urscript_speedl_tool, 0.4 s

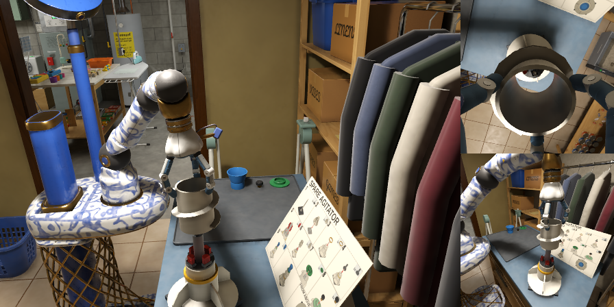R -110 433 815, 12 99 -5, -12 -4 -99, 84, tips 0 -52 146, 43 24 146, -42 24 146. Base. Camera 803, -2 39 92, 100 4 0

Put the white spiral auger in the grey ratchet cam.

speedl(in_tool([-0.017, 0.013, 0.130, 0.09, -0.07, 0.33]), a=5)
rq_move(131)
set_thumb([0.000, 0.000, 0.000])
set_index([0.000, 0.000, 0.000])
set_middle([0.000, 0.000, 0.000])
set_base([0.000, 0.000, 0.000])
